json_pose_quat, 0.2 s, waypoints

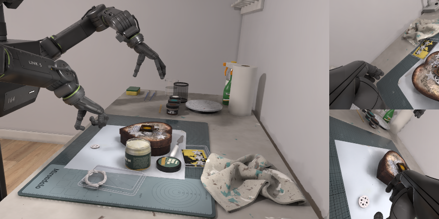R 417 -107 72, 0 -1 -100, 83 56 -1, 27, tips 13 11 91, 13 65 92, 5 37 63, -9 34 55, -18 32 50. L 554 98 218, 0 0 -100, -100 0 0, 81, tips 13 10 103, 18 -89 104, 3 -90 105, -11 -90 102, -24 -88 86. Camera 720 -884 397, -10 95 -29, 99 12 5
{"right": {"position": [0.417, -0.107, 0.072], "rotation": [0.001, 0.466, 0.885, -0.006], "gripper": 0.027, "thumb": [0.013, 0.011, 0.091], "index": [0.013, 0.065, 0.092], "middle": [0.005, 0.037, 0.063], "ring": [-0.009, 0.034, 0.055], "little": [-0.018, 0.032, 0.050]}, "left": {"position": [0.554, 0.098, 0.218], "rotation": [0.000, 0.707, -0.707, -0.001], "gripper": 0.081, "thumb": [0.013, 0.010, 0.103], "index": [0.018, -0.089, 0.104], "middle": [0.003, -0.090, 0.105], "ring": [-0.011, -0.090, 0.102], "little": [-0.024, -0.088, 0.086]}}

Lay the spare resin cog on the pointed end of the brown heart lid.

{"right": {"position": [0.416, -0.090, 0.046], "rotation": [0.002, 0.461, 0.887, -0.001], "gripper": 0.024, "thumb": [0.013, 0.014, 0.090], "index": [0.013, 0.064, 0.091], "little": [-0.018, 0.032, 0.049]}}
